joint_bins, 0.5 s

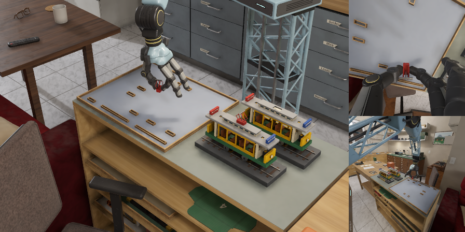R joints -4 54 25 80 -19 52 -87, 788 274 998, -7 6 -100, -48 88 8, 10, tips 0 -20 175, 30 96 176, 0 13 178, -30 96 176. Torso joints 633. Camera 1609 1631 1957, -45 -69 -57, -83 56 -2

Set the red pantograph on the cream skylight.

109 128 148 126 116 147 91 0 128 128 128 128 128 128 128 128 128 128 128 128 128
